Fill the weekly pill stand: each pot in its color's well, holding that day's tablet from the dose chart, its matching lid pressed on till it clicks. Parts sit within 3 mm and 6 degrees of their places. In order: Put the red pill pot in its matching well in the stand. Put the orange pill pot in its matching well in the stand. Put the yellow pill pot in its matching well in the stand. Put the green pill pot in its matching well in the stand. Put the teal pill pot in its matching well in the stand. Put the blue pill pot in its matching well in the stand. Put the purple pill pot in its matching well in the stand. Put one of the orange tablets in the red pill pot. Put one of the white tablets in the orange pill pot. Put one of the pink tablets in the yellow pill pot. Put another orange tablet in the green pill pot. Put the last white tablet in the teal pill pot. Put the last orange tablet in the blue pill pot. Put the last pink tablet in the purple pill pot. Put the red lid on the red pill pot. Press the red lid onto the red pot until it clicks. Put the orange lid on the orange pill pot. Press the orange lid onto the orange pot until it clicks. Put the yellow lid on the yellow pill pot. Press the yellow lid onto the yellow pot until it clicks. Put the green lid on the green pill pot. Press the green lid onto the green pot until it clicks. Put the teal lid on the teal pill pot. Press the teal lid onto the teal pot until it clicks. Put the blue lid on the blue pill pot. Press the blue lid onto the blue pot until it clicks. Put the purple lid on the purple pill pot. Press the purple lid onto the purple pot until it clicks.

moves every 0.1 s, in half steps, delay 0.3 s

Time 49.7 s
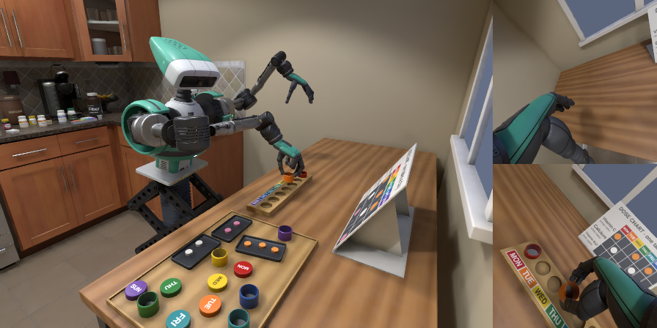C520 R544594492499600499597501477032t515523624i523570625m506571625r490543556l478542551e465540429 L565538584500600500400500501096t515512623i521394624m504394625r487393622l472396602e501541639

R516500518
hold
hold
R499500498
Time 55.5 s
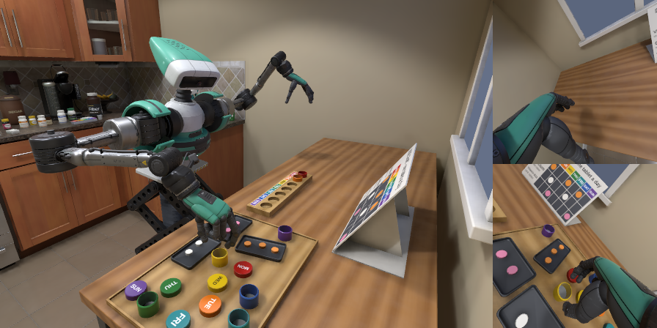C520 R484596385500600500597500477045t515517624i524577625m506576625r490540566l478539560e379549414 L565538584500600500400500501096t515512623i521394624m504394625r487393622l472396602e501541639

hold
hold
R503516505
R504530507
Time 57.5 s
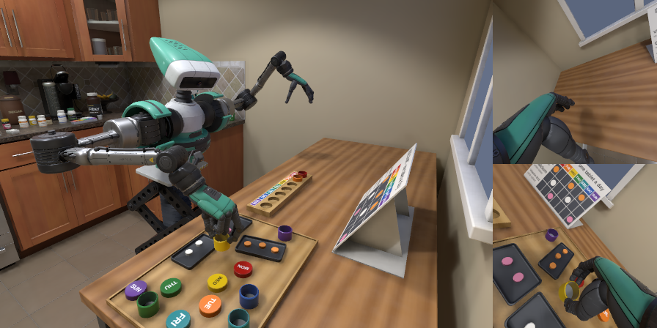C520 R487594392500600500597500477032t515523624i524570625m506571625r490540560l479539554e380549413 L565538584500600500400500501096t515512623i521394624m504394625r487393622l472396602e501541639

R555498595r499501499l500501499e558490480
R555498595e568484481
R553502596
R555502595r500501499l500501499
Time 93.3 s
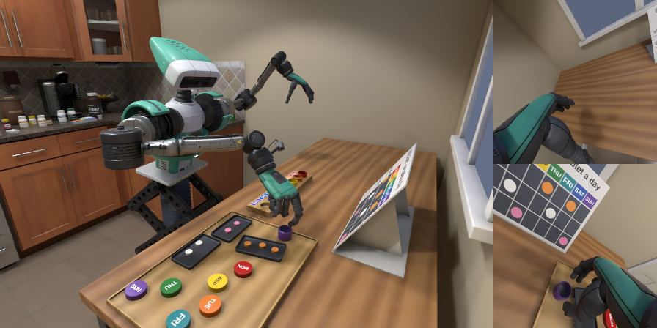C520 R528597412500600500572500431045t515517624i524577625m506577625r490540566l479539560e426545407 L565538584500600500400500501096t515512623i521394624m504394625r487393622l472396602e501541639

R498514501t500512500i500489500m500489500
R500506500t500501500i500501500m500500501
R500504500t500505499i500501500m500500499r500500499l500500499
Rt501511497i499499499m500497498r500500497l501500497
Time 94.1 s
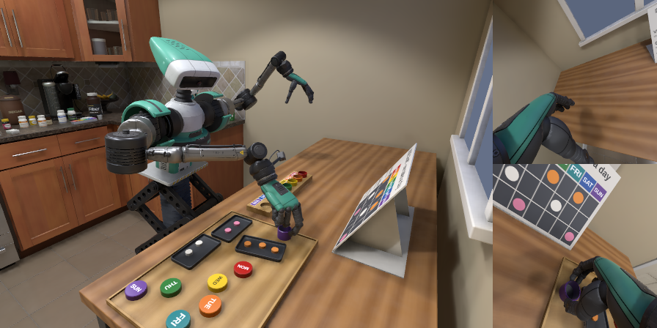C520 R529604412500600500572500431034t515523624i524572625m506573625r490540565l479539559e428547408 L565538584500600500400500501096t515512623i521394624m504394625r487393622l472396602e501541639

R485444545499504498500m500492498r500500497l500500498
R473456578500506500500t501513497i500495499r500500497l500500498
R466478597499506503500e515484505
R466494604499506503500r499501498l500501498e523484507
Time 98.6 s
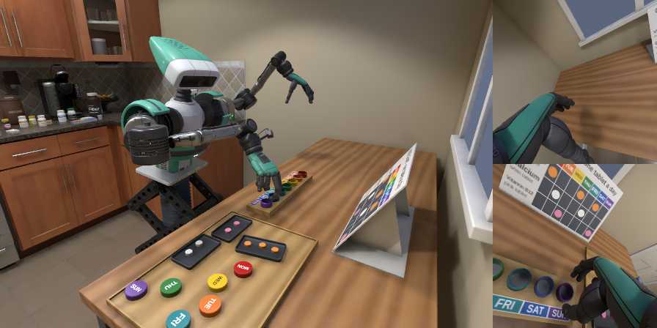C520 R519597452496600502566504425052t515513625i524581626m506578625r490541566l478539560e441543412 L565538584500600500400500501096t515512623i521394624m504394625r487393622l472396602e501541639

hold
Rm501498493
Rm500500495
hold
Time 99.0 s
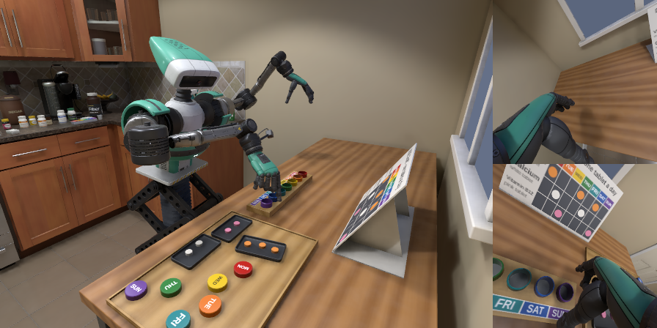C520 R519597452496600502566504425068t515490624i517602625m506545583r490541566l478539560e441543412 L565538584500600500400500501096t515512623i521394624m504394625r487393622l472396602e501541639

hold
hold
hold
hold
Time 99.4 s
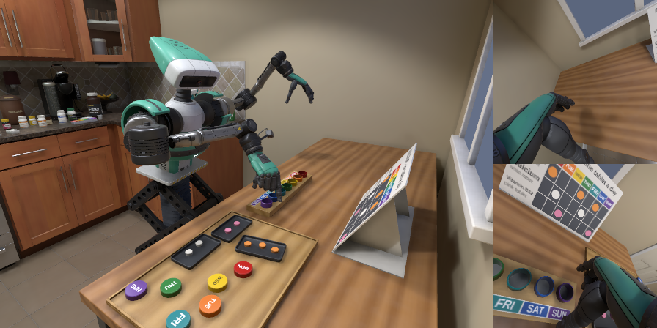C520 R519597452496600502566504425071t515488623i515604624m506543575r490541566l478539560e441543412 L565538584500600500400500501096t515512623i521394624m504394625r487393622l472396602e501541639

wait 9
R499498498t501502501i500499500
R497492495t500513502i499494501
R495486489t500516501i499489501
R492486476502502499500t500515497i500490500
R488490465t500511491
R483494458501502502500t501512484i500493491
R483496454501502502500t501509486i501490484e458498486
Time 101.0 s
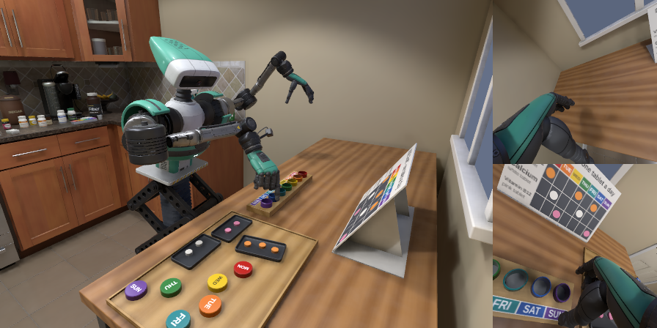C520 R518595450496600503566504425049t515503624i515592626m506543575r490541566l478539560e438543411 L565538584500600500400500501096t515512623i521394624m504394625r487393622l472396602e501541639

R483498450t501511490i501490483e454498487
R481502448501502502500t501511496i501491489e452500488
R481502448501504502500t500506499i501490497
R483506450503504501500t500503500i501490500
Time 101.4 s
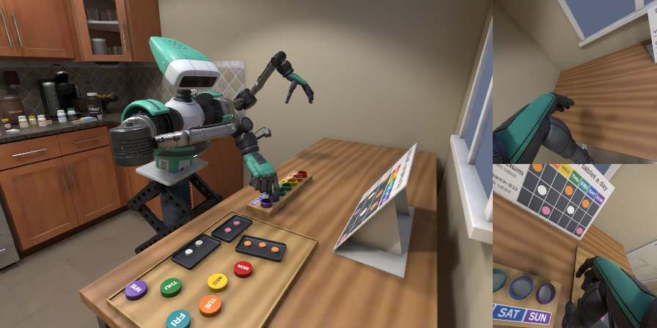C520 R514594440496600504565505424030t516517608i516579611m506543575r490541566l478539560e429543408 L565538584500600500400500501096t515512623i521394624m504394625r487393622l472396602e501541639

R481510451i501495500
R483510450501502502500i500496500
R483512450501504502500i500498500
R483514450503504501500t501503500
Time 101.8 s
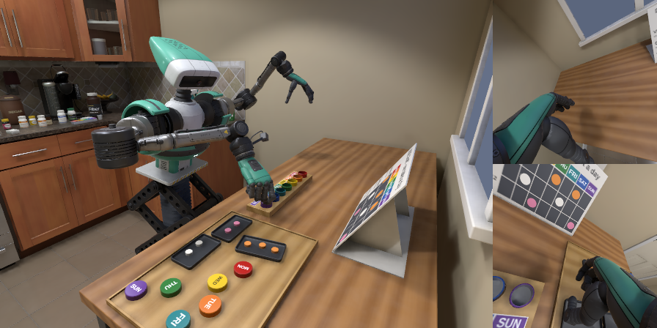C520 R510595430495600506563507423018t517523607i517569608m506543575r490541566l478539560e422544407 L565538584500600500400500501096t515512623i521394624m504394625r487393622l472396602e501541639

R483516450503502501500t500501499i500498499m500500499
R482516452501502502500t501503499i501496498m500500498r500500499l501500499
R482518452501504502500t500499500i500499500m500501500r500500501l501500500
R484518451t500502499i500498499m500500499r500499500l501500499
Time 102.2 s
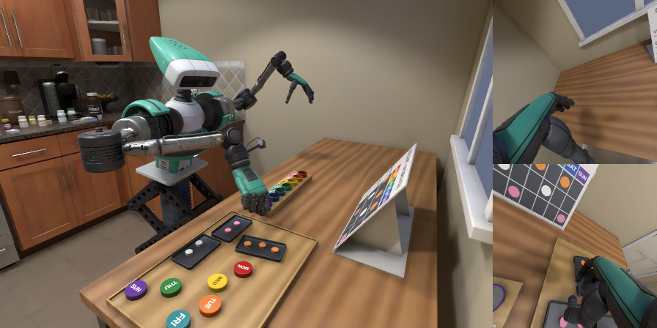C520 R507598419495600507562509422015t517525607i517567608m506543575r490541566l478539560e414546406 L565538584500600500400500501096t515512623i521394624m504394625r487393622l472396602e501541639

R484516456501502502500t500501501i500502501m500500501r500500501l500500501
R484516460501502502500
R488514465
R491512470502502499500
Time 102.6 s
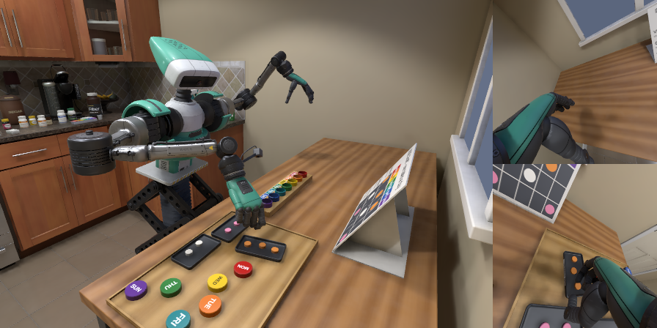C520 R503602409494599508560511421013t517527606i518565607m506543573r490540566l479539559e407547406 L565538584500600500400500501096t515512623i521394624m504394625r487393622l472396602e501541639

R493510478
R493506485
R496502493
hold
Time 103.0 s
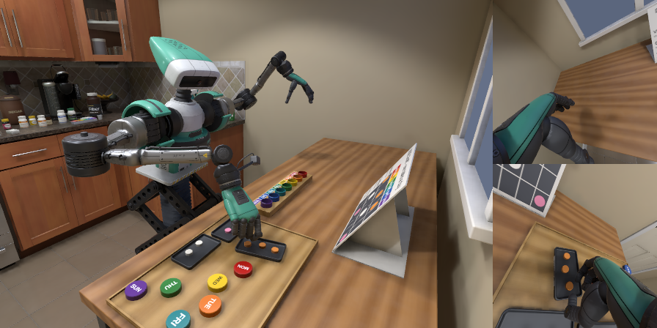C520 R500605401493599510559512420013t517527607i518567608m506543574r490541566l479539560e404548406 L565538584500600500400500501096t515512623i521394624m504394625r487393622l472396602e501541639

hold
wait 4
R513510506
R524520511501500502500
R517522508
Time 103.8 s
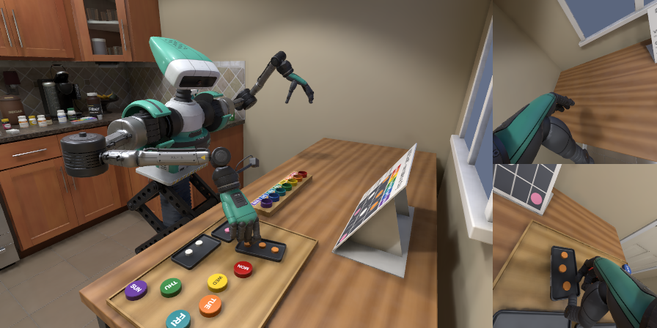C520 R500606400493599510559512420013t517527607i518567608m506543574r490541566l479539560e403549407 L565538584500600500400500501096t515512623i521394624m504394625r487393622l472396602e501541639

R506518501e509496499
R500514500
R498508501
R498506501
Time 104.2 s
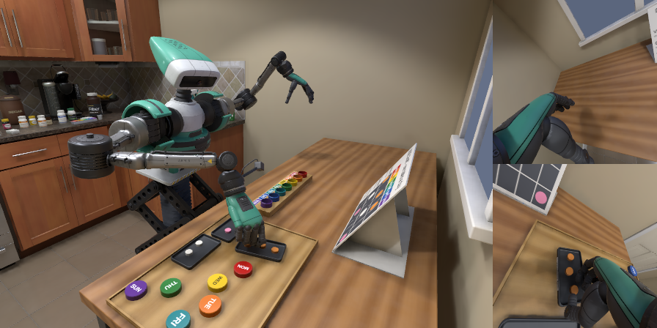C520 R503610402493599510559513420013t517527607i518567608m506543574r490541566l479539560e407549406 L565538584500600500400500501096t515512623i521394624m504394625r487393622l472396602e501541639

hold
hold
Rt500503500i500497500
Rt500505500i500495500
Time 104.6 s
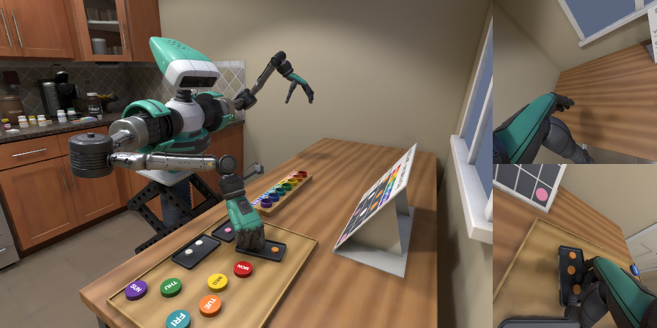C520 R503611402493599510559513420013t517527607i518567608m506543574r490541566l479539560e407549406 L565538584500600500400500501096t515512623i521394624m504394625r487393622l472396602e501541639

Ri500495500
Ri500495500
Rt500502500i500495500
Ri501495500
Rt500498499i500499499
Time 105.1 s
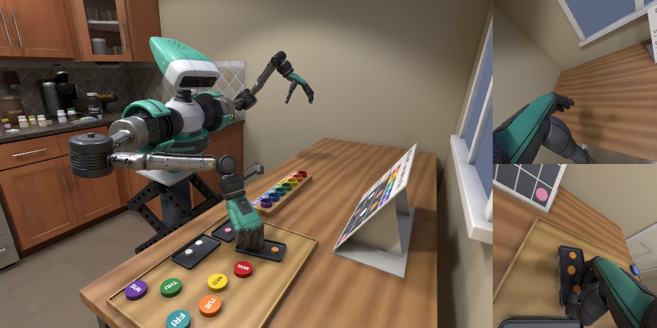C520 R503611402493599510559513420006t517532607i518562608m506543574r490541566l479539560e407549406 L565538584500600500400500501096t515512623i521394624m504394625r487393622l472396602e501541639

Rt500501499i500497499m500500498r500500498l500500498
Rt500501500i500497500m500500501r500499500l500500499
Rt500504500i500495500m500500501
Rt500504500i500495500r500500501l501500501
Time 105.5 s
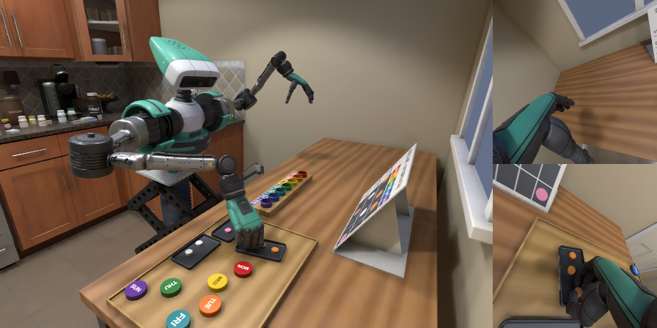C520 R503611402493599510559513420004t517532606i518558608m506543574r490541566l479539560e407549406 L565538584500600500400500501096t515512623i521394624m504394625r487393622l472396602e501541639

Rt500504500
Rt500503500i500497500
Rt500503500
Rt500499500i499504500
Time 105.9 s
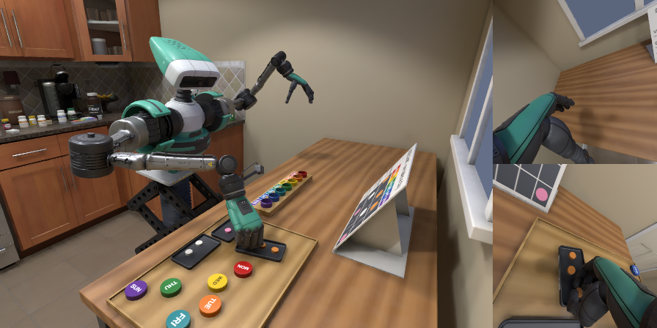C520 R503611402493599510559513420000t517536606i519553608m506543574r490540566l479539559e407549406 L565538584500600500400500501096t515512623i521394624m504394625r487393622l472396602e501541639

Rt500494500i499510500
Rt500489501i498514500
hold
hold
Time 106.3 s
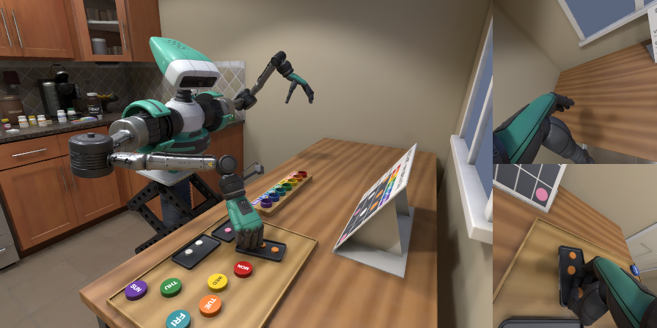C520 R503611402493599510559513420000t517538607i519554608m506543575r490540566l479539560e407549406 L565538584500600500400500501096t515512623i521394624m504394625r487393622l472396602e501541639

Rt500498499
R500498500i500500499
R500490500
R500480500
R492476498
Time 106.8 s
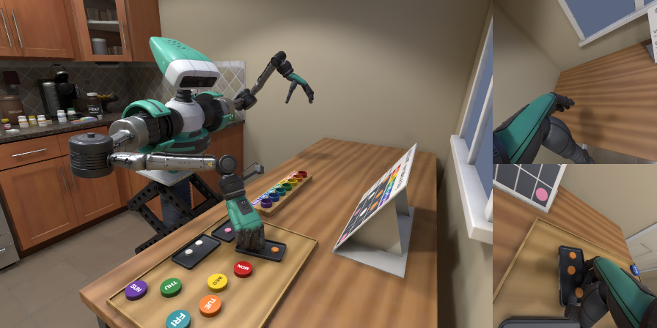C520 R503611402493599510559513420012t517528607i517567608m506543575r490540566l479539560e407549406 L565538584500600500400500501096t515512623i521394624m504394625r487393622l472396602e501541639

R485478498
R486486497
R494494499
hold
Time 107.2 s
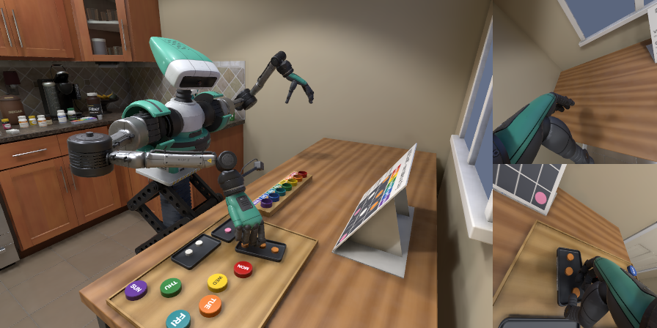C520 R502608401493599510559512420013t517527606i517566607m506543575r490540566l479539560e406548406 L565538584500600500400500501096t515512623i521394624m504394625r487393622l472396602e501541639

hold
hold
hold
hold
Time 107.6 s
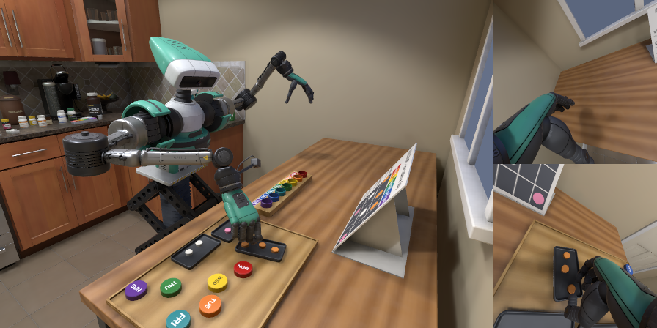C520 R501606401493599510559513420013t517527606i517566607m506543575r490540566l479539560e404548406 L565538584500600500400500501096t515512623i521394624m504394625r487393622l472396602e501541639

R501506497500484500500
R501514494500472500500
R501518494499480498500
R501516497499492498500
R506510491
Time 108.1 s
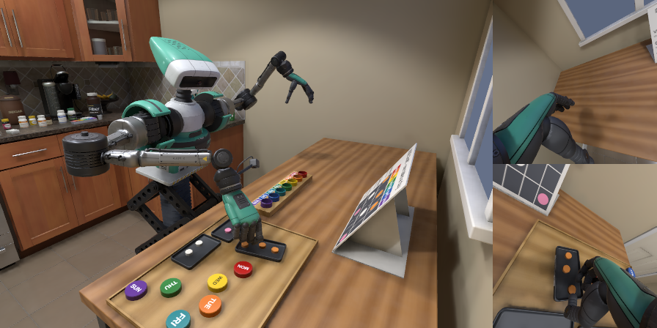C520 R501607401492599510565513425013t517527606i517566607m506543575r490540566l479539560e404548406 L565538584500600500400500501096t515512623i521394624m504394625r487393622l472396602e501541639

R511502488
hold
R500500500
R498500504
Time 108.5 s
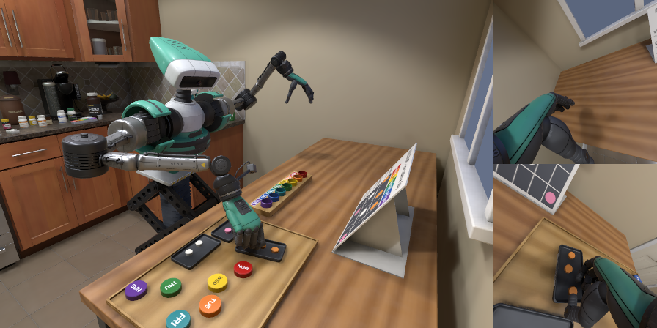C520 R502610399492599509570512429013t517527606i517566607m506543575r490540566l479539560e403549406 L565538584500600500400500501096t515512623i521394624m504394625r487393622l472396602e501541639

R500498504
R502498503
hold
hold
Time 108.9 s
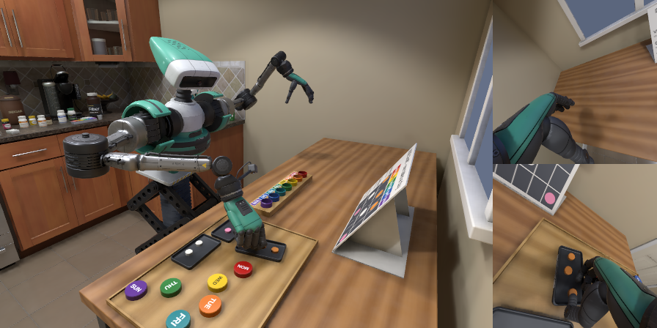C520 R502610399492599509570512429013t517527606i517566607m506543575r490540566l479539560e404549406 L565538584500600500400500501096t515512623i521394624m504394625r487393622l472396602e501541639

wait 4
R500492500500492500500
R498486501500486500500
R492490503500490500500
R485498507
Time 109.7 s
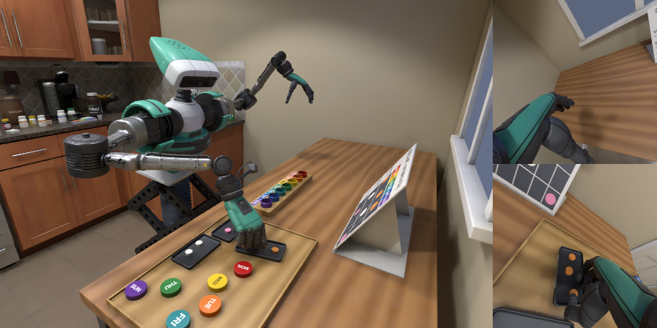C520 R502610400492599509570512429013t517527606i517566607m506543575r490540566l479539560e404549406 L565538584500600500400500501096t515512623i521394624m504394625r487393622l472396602e501541639

R489506505
R496512500
R504510495
R511504491
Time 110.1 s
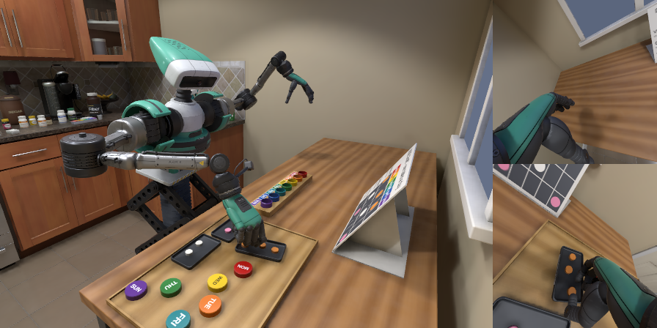C520 R501609400491599508574512434013t517527606i517566607m506543575r490540566l479539560e401549407 L565538584500600500400500501096t515512623i521394624m504394625r487393622l472396602e501541639

R512500490
R511500491
R505500497
R499500503
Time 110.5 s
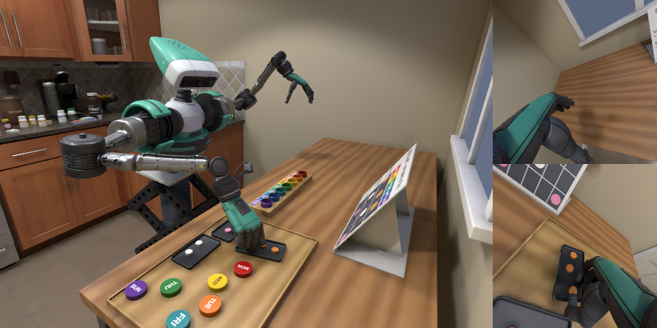C520 R501610399491599508574512434013t517527606i517566607m506543575r490540566l479539560e402549407 L565538584500600500400500501096t515512623i521394624m504394625r487393622l472396602e501541639

R498500504
R500498504
hold
hold
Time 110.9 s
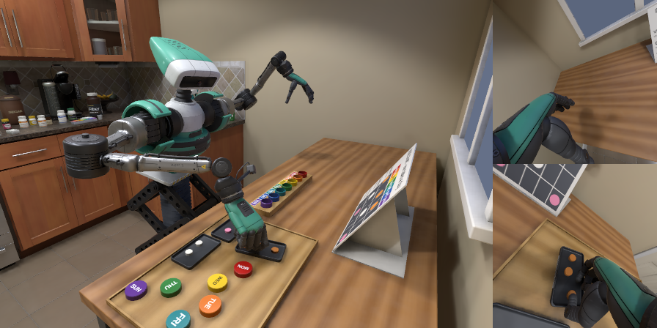C520 R503610398491599508574512434013t517527606i517566607m506543575r490540566l479539560e403549406 L565538584500600500400500501096t515512623i521394624m504394625r487393622l472396602e501541639

hold
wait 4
R500484500500496500500
R496470498500494500500
R490474492500494500500
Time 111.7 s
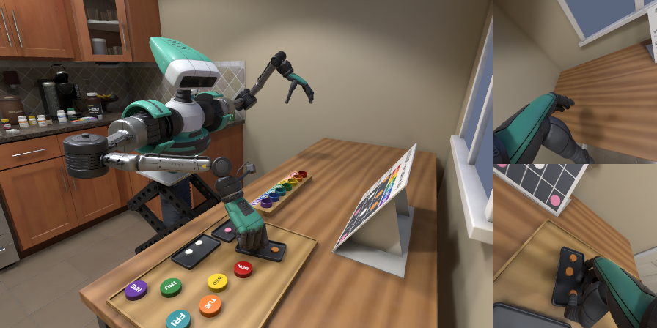C520 R503610399491599508574512434013t517527606i517566607m506543575r490540566l479539560e404549406 L565538584500600500400500501096t515512623i521394624m504394625r487393622l472396602e501541639

R486488490500494500500
R489496490500496500500
hold
hold
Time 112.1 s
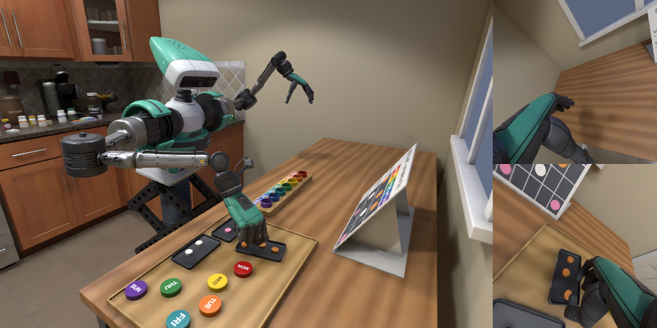C520 R502606398491599508576512437013t517527606i517566607m506543575r490540566l479539560e402549407 L565538584500600500400500501096t515512623i521394624m504394625r487393622l472396602e501541639

hold
hold
hold
hold
R499510513500508500500
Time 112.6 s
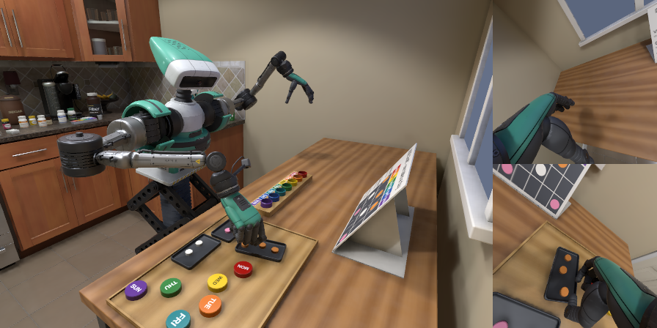C520 R501606397491599508578512438013t517527606i517566607m506543575r490540566l479539560e400549407 L565538584500600500400500501096t515512623i521394624m504394625r487393622l472396602e501541639

R499520524500514500500
R500520519
R501516506501504502500
R504510495
R506506491500500500500
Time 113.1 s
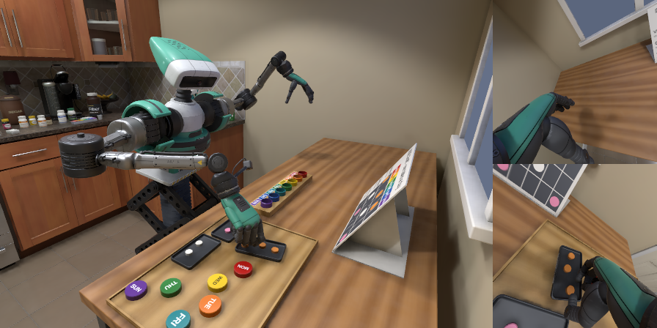C520 R501608400491599508574512433013t517527606i517566607m506543575r490540566l479539560e401549407 L565538584500600500400500501096t515512623i521394624m504394625r487393622l472396602e501541639

R509502492
R509500492
R505500497
R498500504
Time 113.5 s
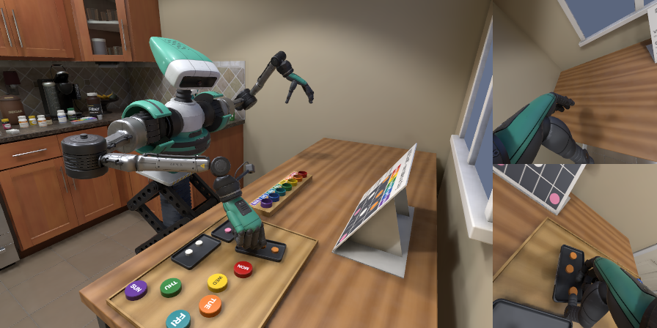C520 R502610399491599508573512433013t517527606i517566607m506543575r490540566l479539560e403550406 L565538584500600500400500501096t515512623i521394624m504394625r487393622l472396602e501541639

hold
R500496504
hold
hold
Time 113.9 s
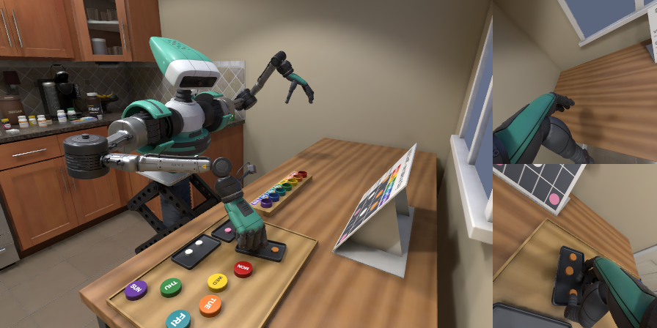C520 R502611399491599508573512433013t517527606i517566607m506543575r490540566l479539560e403550406 L565538584500600500400500501096t515512623i521394624m504394625r487393622l472396602e501541639

hold
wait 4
R499484498500496500500
R496470498500492500500
R491474494500490500500
